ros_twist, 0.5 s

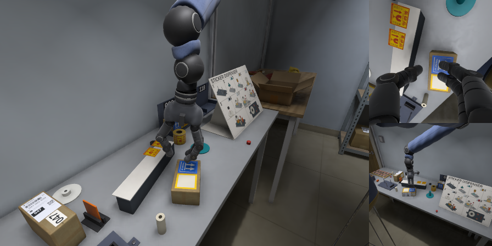R 655 -128 111, 13 3 -99, -97 -20 -13, 36, tips 0 -30 177, 15 29 178, -15 28 178. Base. Camera 487 318 458, 28 -85 -45, -95 -30 -3

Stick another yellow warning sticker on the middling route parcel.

twist: {linear: {x: 0.071, y: -0.025, z: 0.018}, angular: {x: 0.01, y: 0.28, z: -0.13}}
gripper: {position: 0.062}
thumb: {thumb_x: 0.000, thumb_y: -0.025, thumb_z: 0.000}
index: {index_x: 0.000, index_y: 0.024, index_z: -0.001}
middle: {middle_x: 0.000, middle_y: 0.026, middle_z: 0.000}
cmd_vel: {linear: {x: 0.000, y: 0.000}, angular: {z: 0.000}}
